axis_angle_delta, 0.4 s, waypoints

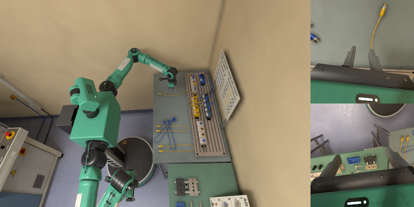R 299 -386 373, 0 0 -100, 0 100 0, 110. L 531 410 166, -10 1 -99, 12 99 0, 32. Base. Camera 527 -484 1298, -10 55 -83, 99 0 -12

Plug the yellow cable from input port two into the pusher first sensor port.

left position: -6.7 4.9 -5.2; rotation: 0.16 0.97 -0.17 26.0
base: 0.0 0.0 0.0
